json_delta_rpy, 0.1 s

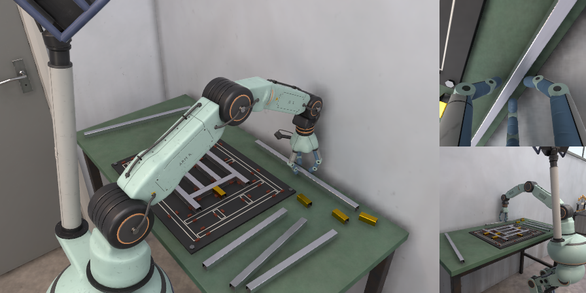R 628 26 21, 5 0 -100, 100 -3 5, 44, tips 0 -30 147, 26 15 147, -26 15 147. Base. Camera -239 -674 844, 49 67 -56, 79 -61 -3

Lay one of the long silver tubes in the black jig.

{"arm": {"position": {"x": 0.0, "y": 0.0, "z": -3.0}}}
